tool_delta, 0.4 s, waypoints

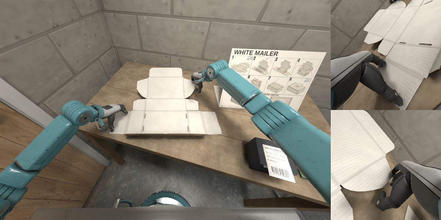R 179 476 551, -1 100 4, -23 -4 97, 26, tips 16 19 106, 16 75 107, 7 44 74. L -238 507 337, 1 100 4, -38 4 -93, 96, tips 15 13 123, 22 -105 124, 4 -106 125. Base. Head 0 52. Camera 522, 0 78 62, 100 0 0

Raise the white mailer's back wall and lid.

R522464430515500511499t500500500i500500500m499500500 L500502513496501500499t500499501i500498500m500492500 B500500500 E501500
